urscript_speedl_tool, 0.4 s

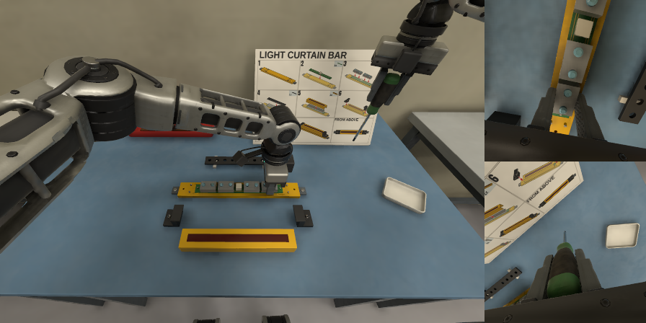R 341 241 422, 0 100 0, 89 0 -45, 29. L 77 436 294, 0 100 0, 1 0 100, 27. Base. Head -2 49. Camera 468, 0 75 66, 100 0 0

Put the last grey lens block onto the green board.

speedl(in_tool([0.000, 0.000, 0.000, 0.00, 0.00, 0.00]), a=5) # right
rq_move(210) # right
speedl(in_tool([0.000, 0.000, 0.001, 0.00, 0.00, 0.00]), a=5) # left
rq_move(148) # left
set_base([0.000, 0.000, 0.000])
set_head([0.00, 0.00])
